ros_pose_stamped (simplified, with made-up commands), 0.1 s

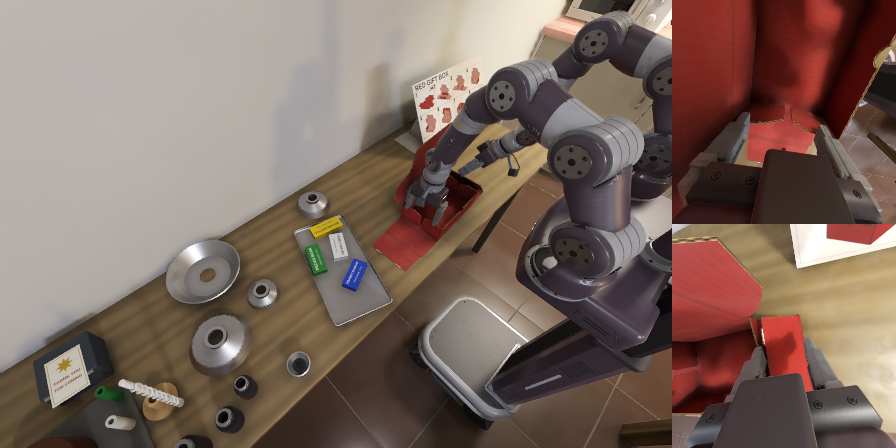R 442 -169 94, 49 20 -85, 6 -98 -19, 56. L 422 105 85, 0 1 -100, -100 -9 0, 93. Base. Camera 128 723 844, 46 -40 -79, -66 -75 -1
right_pose: {position: {x: 0.4417, y: -0.1687, z: 0.0944}, orientation: {x: -0.962, y: -0.006, z: -0.253, w: 0.101}}
right_gripper: {position: 0.0556}
left_pose: {position: {x: 0.4221, y: 0.1046, z: 0.0851}, orientation: {x: -0.740, y: 0.673, z: 0.001, w: 0.004}}
left_gripper: {position: 0.0928}
base: {forward: 0.0000, left: 0.0000, turn_left: 0.000}

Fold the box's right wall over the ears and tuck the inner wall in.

right_pose: {position: {x: 0.4410, y: -0.1491, z: 0.0896}, orientation: {x: -0.957, y: 0.005, z: -0.251, w: 0.143}}
right_gripper: {position: 0.0557}
left_pose: {position: {x: 0.4207, y: 0.1056, z: 0.0748}, orientation: {x: -0.739, y: 0.674, z: 0.011, w: -0.007}}
left_gripper: {position: 0.0932}
base: {forward: -0.0001, left: -0.0001, turn_left: 0.000}
